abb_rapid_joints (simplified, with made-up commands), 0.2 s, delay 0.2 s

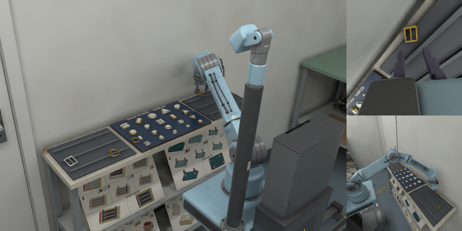R joints 15 56 -26 66 12 49 -18, 690 -341 896, 27 -24 -93, -60 -80 2, 36. Torso joints 478. Base. Camera -662 1002 1847, 65 -56 -51, -64 -77 3
MoveAbsJ [14.5,55.6,-26.3,66.3,11.7,48.9,-17.6], v10, fine, tool0;
g_MoveTo 35.8;
Set_torso [477.9];
Set_base [0.0,0.0,0.0];

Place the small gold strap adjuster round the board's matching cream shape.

MoveAbsJ [15.9,59.9,-27.0,60.0,13.4,48.8,-13.6], v150, fine, tool0;
